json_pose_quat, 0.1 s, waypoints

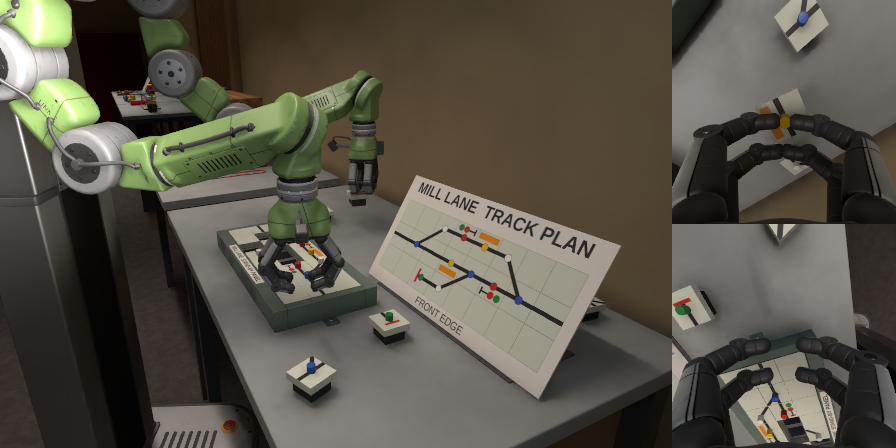R 388 -245 77, 0 1 -100, -99 -13 0, 24, tips 18 -20 131, 18 20 131, -18 20 130, -18 -20 130. L 526 227 90, 1 1 -100, 29 96 1, 7, tips 18 12 130, 18 -11 130, -18 -6 129, -18 5 129. Base. Camera 429 -902 423, 2 94 -34, 100 -3 -2
{"right": {"position": [0.388, -0.245, 0.077], "rotation": [0.003, -0.750, 0.661, 0.003], "gripper": 0.024, "thumb": [0.018, -0.020, 0.131], "index": [0.018, 0.020, 0.131], "middle": [-0.018, 0.020, 0.130], "ring": [-0.018, -0.020, 0.130]}, "left": {"position": [0.526, 0.227, 0.090], "rotation": [0.004, 0.148, 0.989, 0.004], "gripper": 0.007, "thumb": [0.018, 0.012, 0.130], "index": [0.018, -0.011, 0.130], "middle": [-0.018, -0.006, 0.129], "ring": [-0.018, 0.005, 0.129]}, "base": [0.000, 0.000, 0.000]}

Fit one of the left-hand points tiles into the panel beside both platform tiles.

{"right": {"position": [0.393, -0.304, 0.077], "rotation": [0.000, -0.747, 0.665, 0.001], "thumb": [0.018, -0.022, 0.131], "middle": [-0.018, 0.019, 0.130], "ring": [-0.018, -0.019, 0.130]}, "left": {"position": [0.465, 0.144, 0.090], "rotation": [-0.001, 0.348, 0.937, 0.000], "gripper": 0.000, "thumb": [0.018, 0.007, 0.127], "index": [0.018, -0.003, 0.126], "middle": [-0.018, 0.000, 0.125], "ring": [-0.018, -0.002, 0.125]}}
